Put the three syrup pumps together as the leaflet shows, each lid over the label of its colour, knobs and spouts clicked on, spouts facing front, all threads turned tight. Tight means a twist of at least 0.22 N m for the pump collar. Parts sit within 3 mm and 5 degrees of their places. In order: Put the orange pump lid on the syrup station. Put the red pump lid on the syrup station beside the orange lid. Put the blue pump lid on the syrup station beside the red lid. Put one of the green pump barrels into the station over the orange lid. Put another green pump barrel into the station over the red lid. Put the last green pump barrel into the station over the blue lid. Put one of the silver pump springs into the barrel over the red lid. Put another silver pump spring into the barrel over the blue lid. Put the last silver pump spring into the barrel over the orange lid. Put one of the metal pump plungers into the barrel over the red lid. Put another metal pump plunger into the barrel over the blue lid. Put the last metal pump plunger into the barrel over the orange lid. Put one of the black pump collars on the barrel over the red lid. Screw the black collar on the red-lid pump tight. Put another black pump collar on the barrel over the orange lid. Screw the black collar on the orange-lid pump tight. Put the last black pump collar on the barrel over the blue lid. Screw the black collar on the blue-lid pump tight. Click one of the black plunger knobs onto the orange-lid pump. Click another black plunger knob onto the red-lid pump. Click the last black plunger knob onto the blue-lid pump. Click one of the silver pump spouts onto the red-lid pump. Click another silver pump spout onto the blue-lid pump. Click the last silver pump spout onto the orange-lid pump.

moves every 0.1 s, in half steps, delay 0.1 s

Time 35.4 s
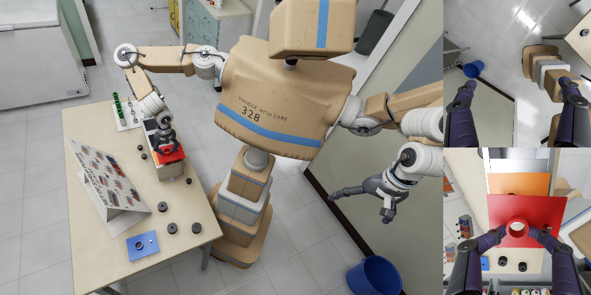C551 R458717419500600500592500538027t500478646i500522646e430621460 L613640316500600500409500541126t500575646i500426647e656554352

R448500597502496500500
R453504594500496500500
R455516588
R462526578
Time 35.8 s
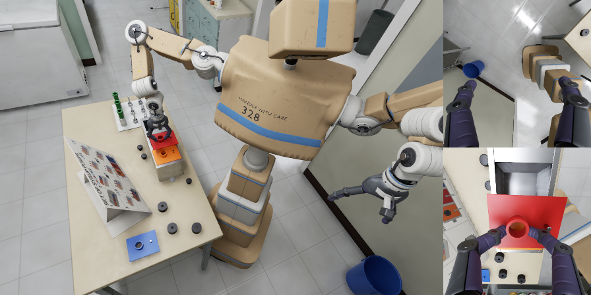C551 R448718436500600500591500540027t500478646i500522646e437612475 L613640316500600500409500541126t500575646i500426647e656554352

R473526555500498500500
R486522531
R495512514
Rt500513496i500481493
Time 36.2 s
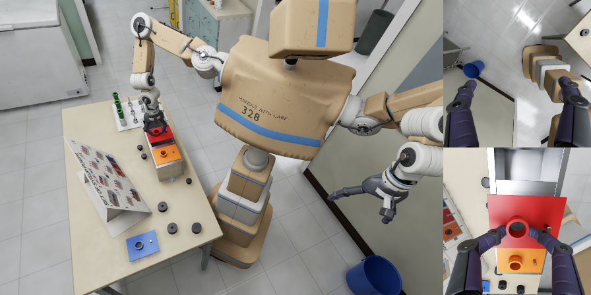C551 R441724448500600500591500542027t500478646i500522646e440609480 L613640316500600500409500541126t500575646i500426647e656554352

R504496502t500509497i500488496
Rt500507498i500490497
Rt500509497i500487496
Rt500510497i500485495
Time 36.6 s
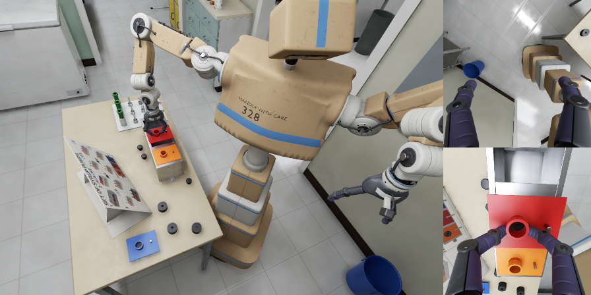C551 R441725448500600500591500541028t500478646i500522646e440609480 L613640316500600500409500541126t500575646i500426647e656554352

R504496500t500512496i500482494
R506496498t500513496i500480493
Rt500515495i500478492
hold
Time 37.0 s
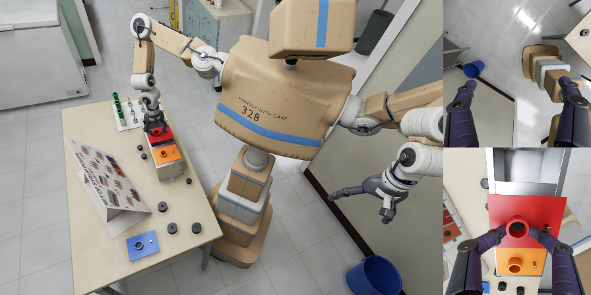C551 R442724448500600500591500541027t500478646i500522646e440609480 L613640316500600500409500541126t500575646i500426647e656554352

hold
R504510496504500502500
R504522492508500502500
R502520494508498500500
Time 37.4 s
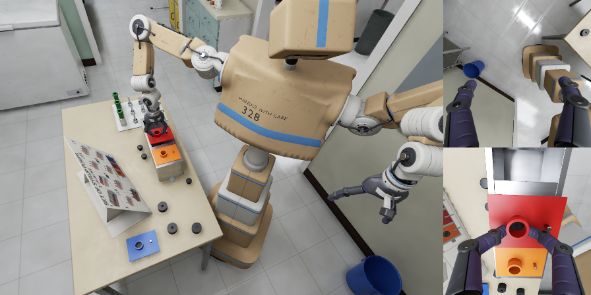C551 R442727447499600503591499541027t500479646i500522646e438611477 L613640316500600500409500541126t500575646i500426647e656554352

R502512496
R502508500
R504506502
R504506502
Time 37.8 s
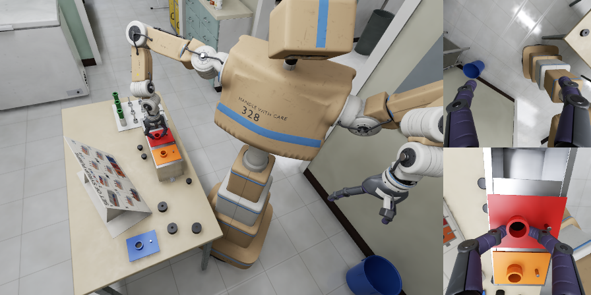C551 R442730447500600505591498542027t500479646i500522646e436613475 L613640316500600500409500541126t500575646i500426647e656554352

R502506500
R502506500
hold
R502500502
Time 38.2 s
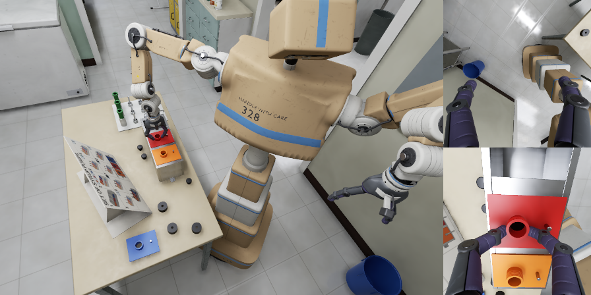C551 R442731447500600505591498542027t500479646i500522646e436614473 L613640316500600500409500541126t500575646i500426647e656554352

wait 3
R502498502t500507498i500489497
R502496502t500499500i500499500
Rt500498500i500502500
Rt500496500i500504500
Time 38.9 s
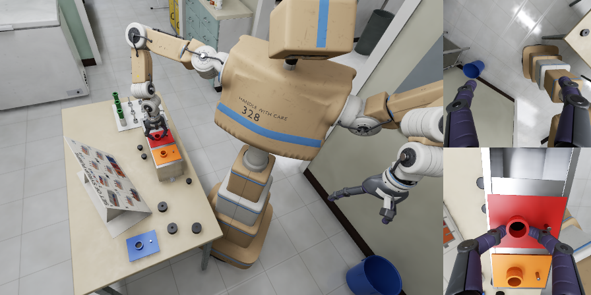C551 R442731447500600505591498542030t500477646i500523646e436614474 L613640316500600500409500541126t500575646i500426647e656554352

Rt500490500i500510500
Rt500490500i500510500
Rt500493500i500506500
Rt500498500
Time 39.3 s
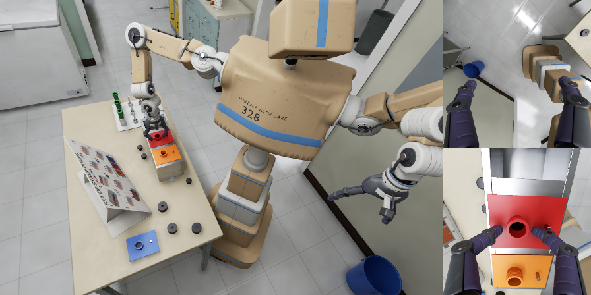C551 R442731447500600505591498542049t500467646i500533646e436614473 L613640316500600500409500541126t500575646i500426647e656554352

R504496500
R504488500
R502480502t500499500i500501500
R502468502
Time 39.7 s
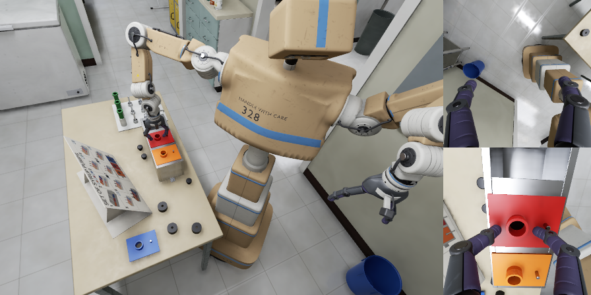C551 R442730447500600505591498542049t500467646i500533646e436614474 L613640316500600500409500541126t500575646i500426647e656554352

R502460500
R502464500
R502476500
R502486500
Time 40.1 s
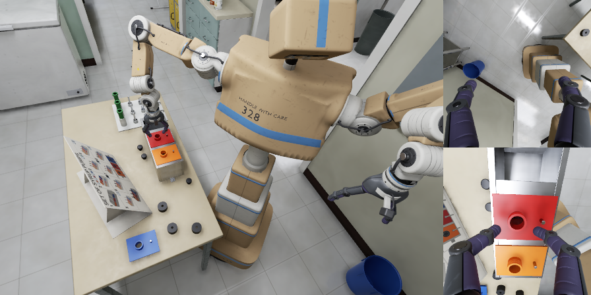C551 R442723447499600505591499542051t500466646i500533646e438610478 L613640316500600500409500541126t500575646i500426647e656554352

R502494502
hold
hold
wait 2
B499505509
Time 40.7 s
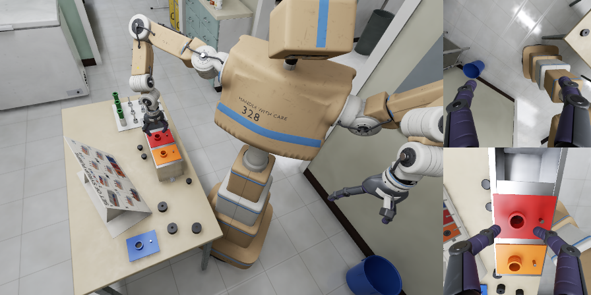C551 R442723447500600505591498542051t500466646i500533646e439609478 L613640316500600500409500541126t500575646i500426647e656554352

B496513525
B492521542
B489527555
B488531564
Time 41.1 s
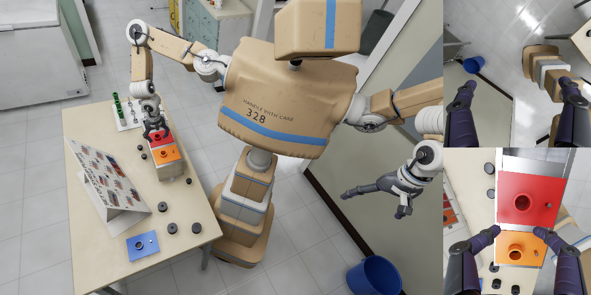C551 R446723436499600505587498550051t500466646i500533646e440609469 L627640320500600500406500533126t500575646i500426647e665554358

B487533568
B488531565
B489526556
B492520543
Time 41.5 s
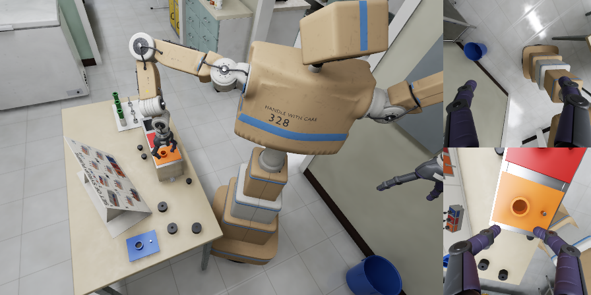C551 R461722411498600504575499567051t500466646i500533646e448609439 L662640335500600500401500512126t500575646i500426647e692554382

B495513526
B499505513
B504497515
B509492529
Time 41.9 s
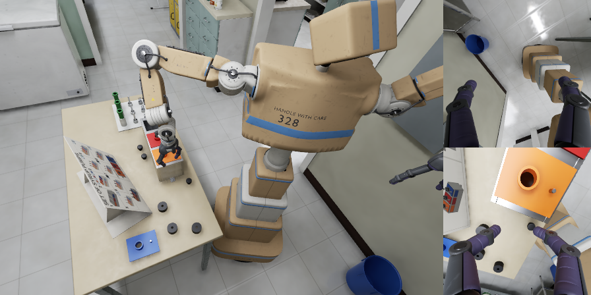C551 R464722403498600504570499571051t500466646i500533646e449610431 L670640340500600500400500506126t500575646i500426647e697554388

B514488546
B518485559
B520484566
B521484568
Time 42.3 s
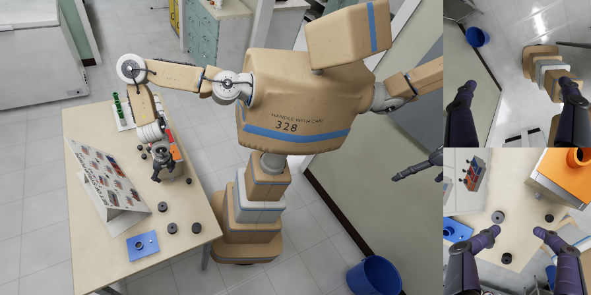C551 R461723376497600504558498581051t500466646i500533646e443610402 L674640347500600500400500490126t500575646i500426647e694554399

B519485562
B516487553
B511491537
B506495519
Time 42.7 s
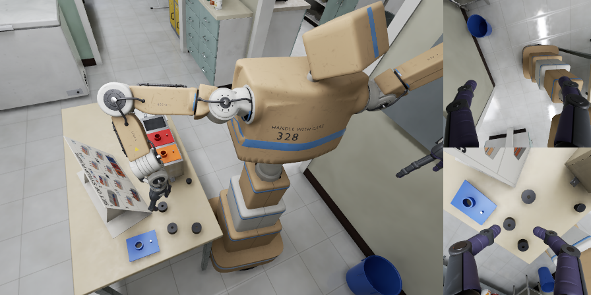C551 R463723350497600504545498589051t500466646i500533646e441609373 L678640353500600500403500475126t500575646i500426647e690554409

hold
hold
hold
hold
